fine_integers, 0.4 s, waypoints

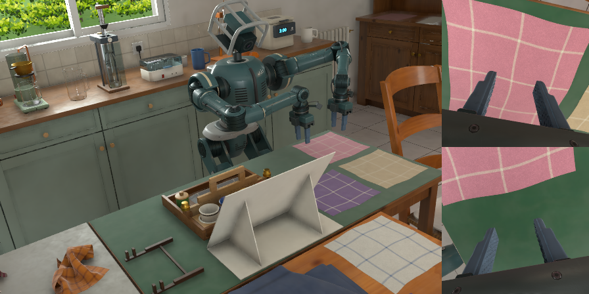R 403 58 95, 0 6 -100, 100 -4 0, 49. L 406 272 94, -1 -6 -100, 100 -3 -1, 50. Base. Camera 1778 -1177 901, -79 47 -41, 54 83 -9
40264,5845,9544,-22344,-21429,-725,4878,40575,27162,9371,22288,21655,-758,5043,0,0,0

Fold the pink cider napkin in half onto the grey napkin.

40210,5817,9582,-22344,-21427,-734,4878,40538,27168,9391,22289,21655,-748,5042,126,3997,-15
